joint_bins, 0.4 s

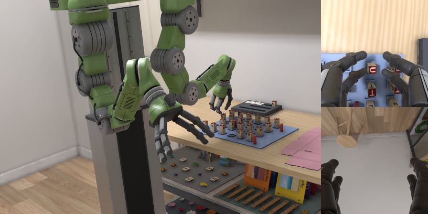R joints 8 -18 53 101 149 111 49, 566 -239 1083, 71 0 -71, 0 100 0, 126, tips 18 -74 147, 18 74 147, -18 74 147, -18 -74 147. L joints 99 -34 50 90 123 113 -45, -57 527 876, -37 17 -92, -4 98 19, 28, tips 18 22 147, 18 -22 147, -18 -22 146, -18 22 146. Torso joints 761. Base. Camera 1406 -957 1518, -76 58 -28, 63 77 -10

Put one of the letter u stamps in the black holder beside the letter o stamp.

128 128 128 128 128 128 128 255 128 128 128 128 128 128 128 128 128 128 128 128 129 132 118 124 135 115 137 29 128 122 128 128 134 128 128 133 128 128 123 128 128 128 128 128
